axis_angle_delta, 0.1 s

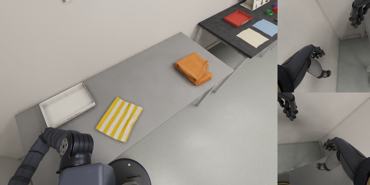R 481 -81 929, 0 1 -100, 96 -28 0, 62, tips 15 8 124, 21 85 125, 4 85 125, -12 86 122, -28 89 109. L 555 97 928, 0 0 -100, -87 50 -1, 62, tips 15 -8 124, 21 -86 126, 4 -85 126, -13 -86 122, -28 -88 110. Base. Camera -158 -85 1817, -9 -51 -86, -99 16 0

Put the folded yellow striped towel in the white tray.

right position: 0.0 -0.1 0.0; thumb: 0.0 0.0 0.0; index: 0.0 0.0 0.0; middle: 0.0 0.0 0.0; ring: 0.0 0.0 0.0; little: 0.0 0.0 0.0
left position: 0.0 -0.1 0.0; rotation: 0.56 -0.76 -0.32 0.1; gripper: 6.2; thumb: 0.0 0.0 0.0; index: 0.0 0.0 0.0; middle: 0.0 0.0 0.0; ring: 0.0 0.0 0.0; little: 0.0 0.0 0.0
base: 0.0 0.0 -3.3
